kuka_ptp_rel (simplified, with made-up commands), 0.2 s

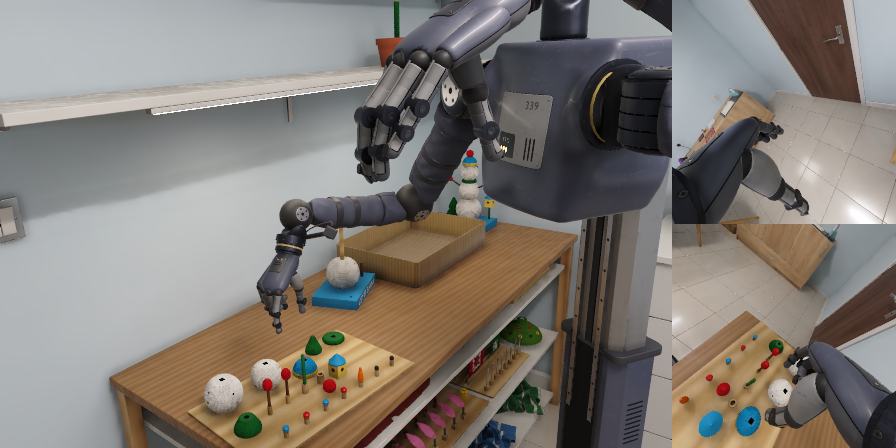R joints 5 34 -7 98 53 -71 -28, 468 -288 941, -13 1 -99, 79 61 -10, 46, tips 15 5 124, 15 88 126, 6 44 74, -10 40 66, -22 39 60. L joints 90 72 -50 114 82 -98 37, 471 351 1398, 0 0 -100, -100 0 0, 96, tips 15 12 123, 21 -106 124, 4 -106 125, -13 -107 122, -28 -104 102. Torso joints 893. Camera 694 764 1489, -29 -91 -30, -95 32 -5

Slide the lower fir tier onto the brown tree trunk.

R: PTP_REL {A1 4.72, A2 -2.31, A3 -3.11, A4 -5.83, A5 1.05, A6 0.40, A7 -3.89}
L: PTP_REL {A1 0.00, A2 0.07, A3 0.03, A4 0.06, A5 0.04, A6 0.01, A7 0.01}
